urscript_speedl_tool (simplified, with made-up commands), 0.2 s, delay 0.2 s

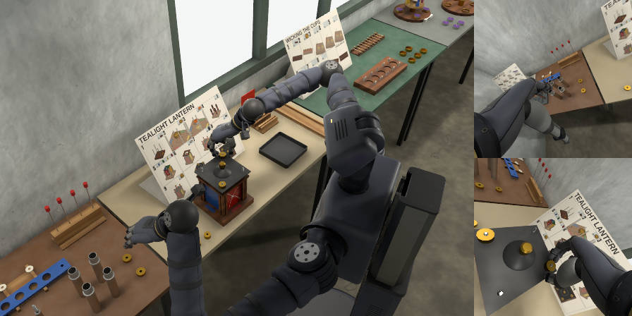R -53 1099 1139, 1 100 -1, -100 1 9, 27, tips 16 26 125, 24 68 126, 7 68 125, -10 40 65, -21 39 58. L -204 939 641, 0 100 0, 90 0 -44, 96, tips 15 12 123, 21 -106 124, 4 -106 125, -13 -107 122, -28 -104 102. Base. Camera 1287, 0 70 71, 100 0 0

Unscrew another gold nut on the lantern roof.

right: speedl(in_tool([-0.002, -0.001, -0.001, 0.02, 0.00, 1.99]), a=5)
right: rq_move(183)
right: set_thumb([0.000, 0.000, 0.000])
right: set_index([0.000, 0.000, 0.000])
right: set_middle([0.000, 0.000, 0.000])
right: set_ring([0.000, 0.000, 0.000])
right: set_little([0.000, 0.000, 0.000])
left: speedl(in_tool([0.000, 0.000, 0.000, 0.00, 0.00, 0.00]), a=5)
left: rq_move(0)
left: set_thumb([0.000, 0.000, 0.000])
left: set_index([0.000, 0.000, 0.000])
left: set_middle([0.000, 0.000, 0.000])
left: set_ring([0.000, 0.000, 0.000])
left: set_little([0.000, 0.000, 0.000])
set_base([0.000, 0.000, 0.00])
